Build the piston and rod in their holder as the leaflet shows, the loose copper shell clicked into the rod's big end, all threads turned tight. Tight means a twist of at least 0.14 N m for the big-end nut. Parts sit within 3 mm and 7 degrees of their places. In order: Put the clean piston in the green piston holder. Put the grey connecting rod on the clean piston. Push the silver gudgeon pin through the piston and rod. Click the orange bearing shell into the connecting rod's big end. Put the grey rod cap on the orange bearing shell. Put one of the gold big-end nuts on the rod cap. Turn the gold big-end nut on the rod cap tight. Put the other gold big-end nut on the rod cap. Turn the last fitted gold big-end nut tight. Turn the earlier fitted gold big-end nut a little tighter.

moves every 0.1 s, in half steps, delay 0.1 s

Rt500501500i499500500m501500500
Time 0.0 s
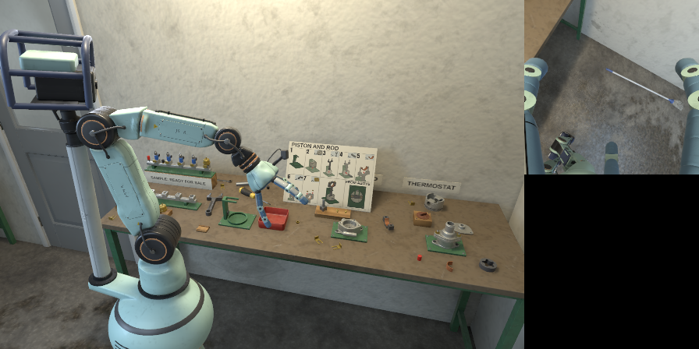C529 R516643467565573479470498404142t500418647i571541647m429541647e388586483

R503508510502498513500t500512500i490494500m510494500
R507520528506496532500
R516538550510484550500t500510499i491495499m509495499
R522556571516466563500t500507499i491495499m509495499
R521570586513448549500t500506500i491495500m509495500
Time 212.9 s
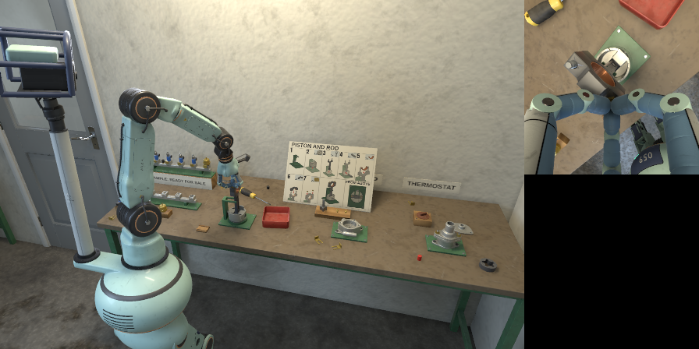C529 R463696584509597521491522403002t500490632i508503631m493504631e402585525

R499502502503544510500
R502502501503546510500
R502502501504534508500
R502504501502522505500
R500504500501520504500
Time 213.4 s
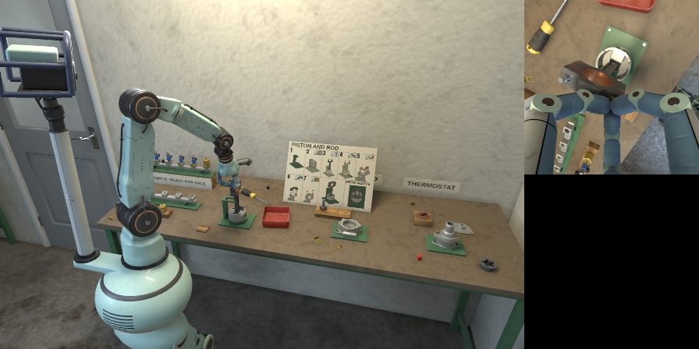C529 R463696584509597521458523412002t500490633i508503631m493505632e402585525

R499502502501518504500
R499502502501518504500
R502504501502528507500
R502504501505544510500
R502502501504542508500i487495490
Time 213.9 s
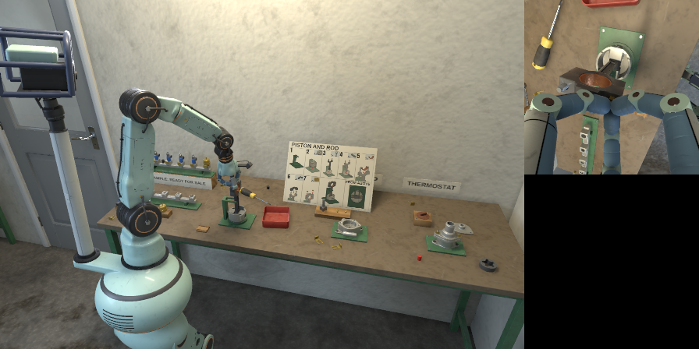C529 R463696584508597521437521425002t500490632i508503630m493505632e402585525

R500504500501522504500
hold
hold
hold
R502502501495498502500t500504497i493497496m505496497
R504500501490498505500t500499500i499500500m501500500
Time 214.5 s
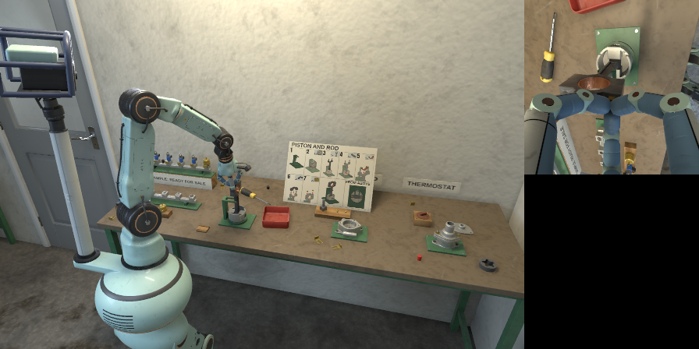C529 R463696584508598521426520436002t500490633i508503630m493505632e402585525

R504500501490498503500t500498500i502501500m498501500
R502500501t500496500i504502500m496502500
Rt500495500m495503500
hold
Ri502501500m497502500
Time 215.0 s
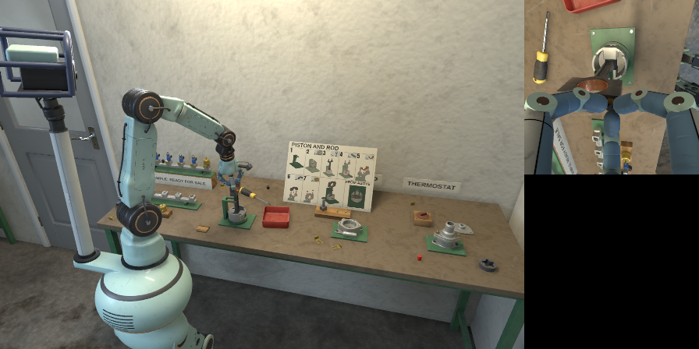C529 R463696584506599516426515434010t500485632i511505631m489507632e403586526

Ri502502501
hold
R497502501
R497506501i501501501
Ri501501501
hold
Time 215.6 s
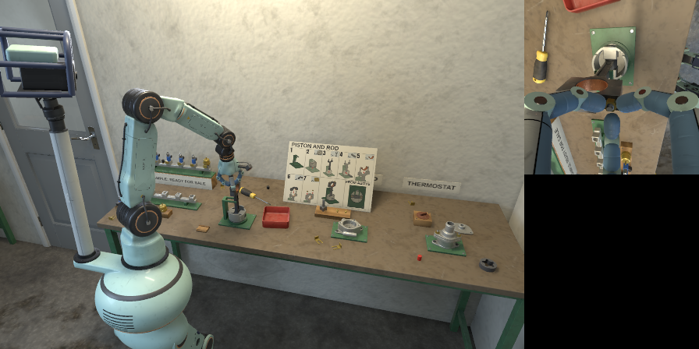C529 R463697584506599516426515434015t500484632i513507632m487508632e403586527

hold
Rt500505500i496498500m504497500
hold
Ri496498500
Rt500504500i496498500m502499500
Rt500499500i500501500m501500500
Rt500505496i492496494m509495494
Rt500511491i485491486m516491486
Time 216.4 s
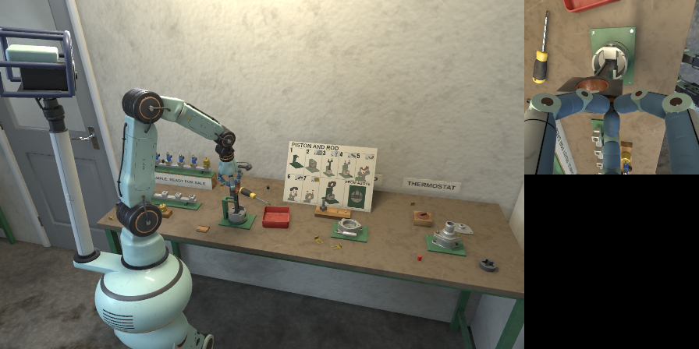C529 R463697584506599516426515434008t500489633i510506633m489506633e403586527

Rt500513490i482490484m518489484
hold
Rt500512491i484491486m517491486
Rt500511492i485492488m516491487
hold
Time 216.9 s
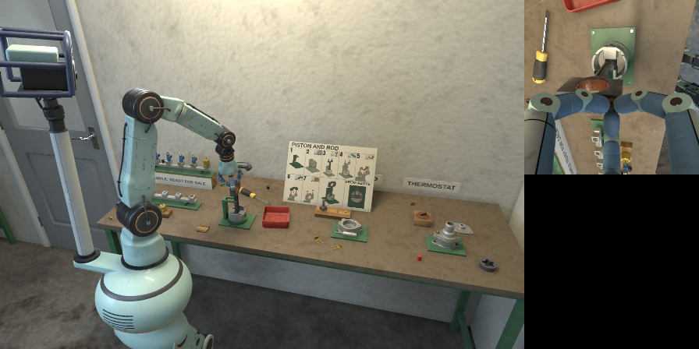C529 R463697584506599516426515434007t500489632i510506632m489506633e404586527

hold
hold
R499502502500498500500
R499502502500492500500
R500502500500490500500t500512491i484491486m517491486
Rt500513490i482490485m518490484
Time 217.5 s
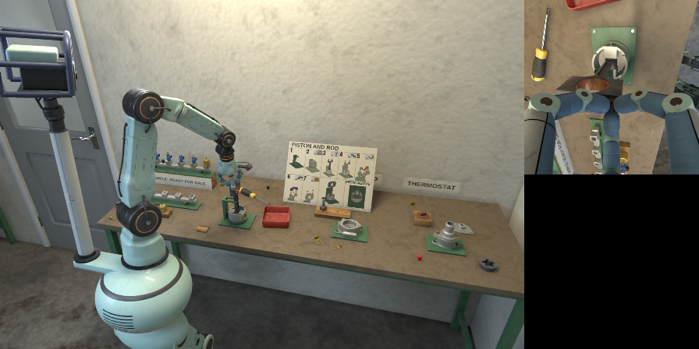C529 R463697584506599516429515431007t500489632i510506632m489506633e404586527

Rt500515488i481489482m520489481
Ri480488481m521488480
hold
R499498502498500499500t500508494i489494491m512493491
R499496502494500500500t500501500i499500500m501500500
R502494501491498501500t500498500i502501500m498501500
R503494499492498504500t500496500i504502500m496502500
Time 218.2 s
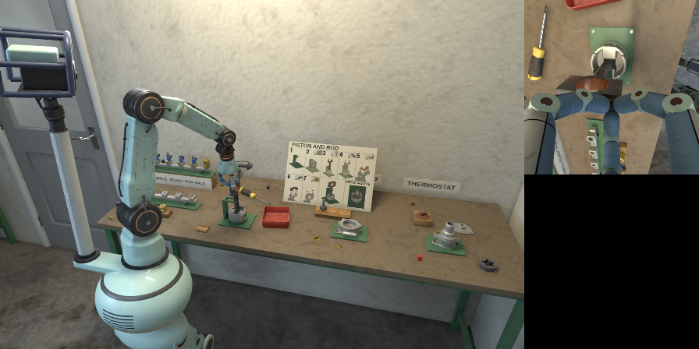C529 R463696584505599513430513430007t500489633i510506633m489506633e404586527

R500496500492476499500
R499498502494434494500t500497500
R499500502495404490500m499501500
R500500500497396490500
R500500500497394490500
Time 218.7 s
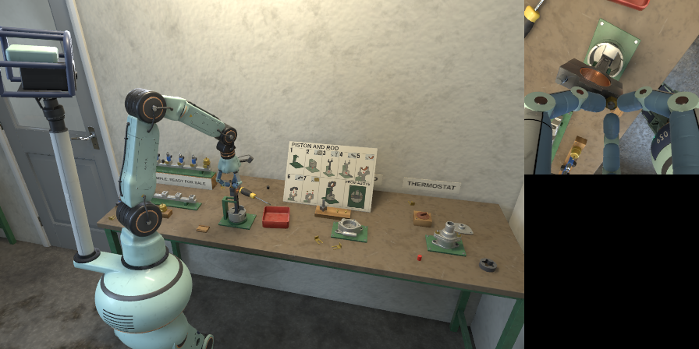C529 R463696584504599509476510403016t500484632i514508633m486508633e405586529

R500500500497394490500
R498500499498394489500
R500500500498394489500
R500500500495392490500
R500500500495394490500
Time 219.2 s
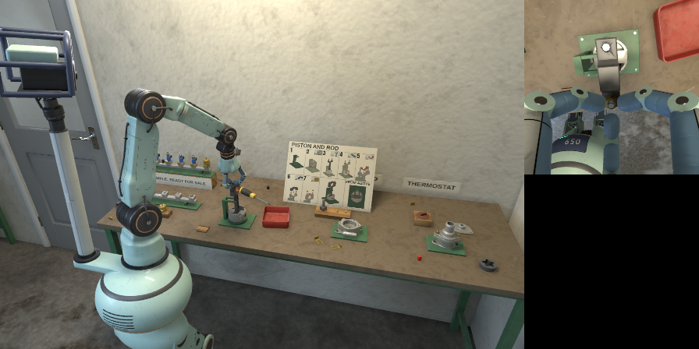C529 R463696584504599510570504429016t500484632i514508633m486508633e405586528

R500502500498420493500
R501506498499462497500
R501508498
hold
R500502500500500500500
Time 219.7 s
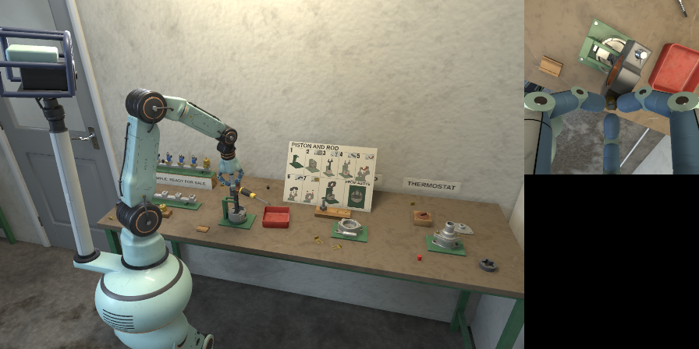C529 R463697584504599510595499469016t500484632i513507632m486508633e405587529

Ri501501501
hold
R499502502504500499500
R500500500511500498500
R499498497517500495500i501502502
R499498497517500495500i501501501
